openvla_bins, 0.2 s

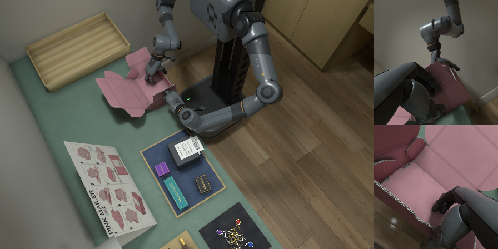R -153 -254 1532, 22 32 92, -78 62 -3, 65, tips 17 2 125, 27 80 124, 6 88 122, -13 41 64. L -74 -119 1403, -27 1 96, 49 87 13, 26, tips 17 -25 123, 25 -68 125, 6 -67 125, -13 -40 66. Base. Camera 2063, -1 -45 -90

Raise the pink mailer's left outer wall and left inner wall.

128 128 128 128 128 128 145 128 132 128 128 125 128 128 126 128 128 128 127 123 118 129 128 128 128 70 128 128 128 128 128 128 128 128 128 128 128 128 128 128 128
